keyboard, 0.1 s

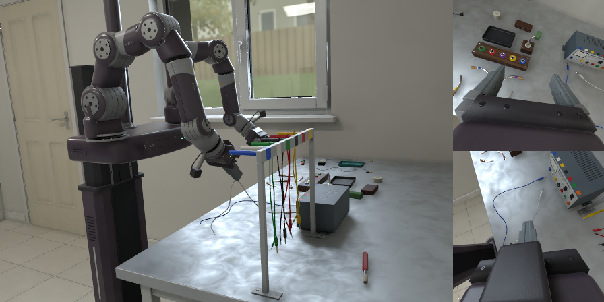R 16 277 1132, 46 73 51, 74 0 -68, 0. L 179 283 1514, 72 61 -32, -38 -3 -92, 94. Base. Camera 1243, -1 18 98, 100 6 0

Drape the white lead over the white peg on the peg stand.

R> r8 s22 e1
